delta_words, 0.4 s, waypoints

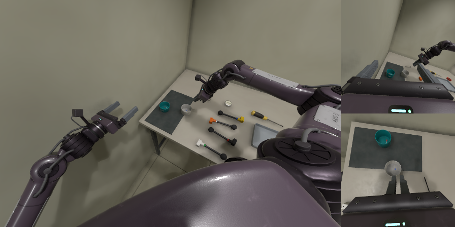R 160 515 515, -35 89 30, 38 -16 91, 10. L -195 370 322, 51 7 86, 84 -25 -48, 110. Camera 662, 0 79 61, 100 0 0

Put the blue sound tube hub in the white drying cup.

R down 2 tipaway 0 L right 0 tipaway 0
